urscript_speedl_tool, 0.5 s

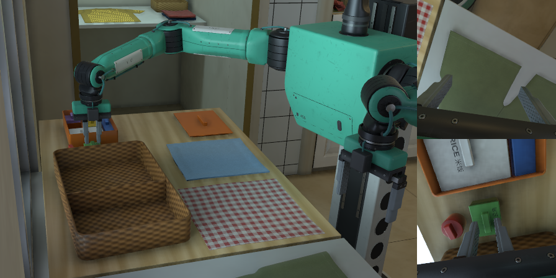R -333 670 1513, -1 100 0, 95 1 32, 25. L 322 502 887, 0 100 0, 56 0 -83, 110. Base. Camera 1490, 2 40 92, 100 -4 0

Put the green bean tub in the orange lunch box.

speedl(in_tool([-0.002, 0.000, 0.024, 0.00, 0.00, 0.00]), a=5) # right
rq_move(196) # right
speedl(in_tool([0.000, 0.000, 0.000, 0.00, 0.00, 0.00]), a=5) # left
rq_move(0) # left
set_base([0.000, 0.000, 0.000])
